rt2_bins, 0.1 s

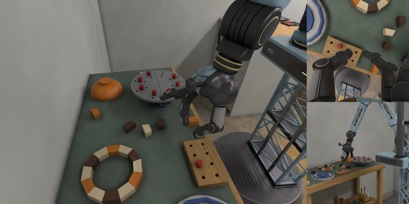R 565 261 126, 31 9 -95, 42 -90 5, 26, tips 0 -26 176, 30 125 157, 0 23 178, -30 125 157. Base. Camera 693 597 490, -4 -78 -63, -100 6 -1

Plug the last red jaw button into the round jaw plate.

0 124 142 120 129 128 129 212 128 128 128 128 128 128 128 128 128 128 128 128 128 128 128
